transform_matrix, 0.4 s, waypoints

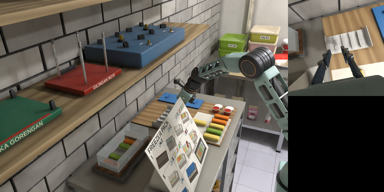R 640 -225 97, 49 1 -87, 4 -100 2, 42. Base. Camera 168 881 825, 45 -77 -46, -87 -48 -5
matrix: 0.869 0.043 0.493 0.640 0.046 -0.999 0.006 -0.225 0.493 0.017 -0.870 0.097; gripper: 0.042
base: 0.000 0.000 0.000

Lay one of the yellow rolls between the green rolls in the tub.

matrix: 0.873 0.013 0.487 0.553 0.017 -1.000 -0.003 -0.279 0.487 0.011 -0.873 0.090
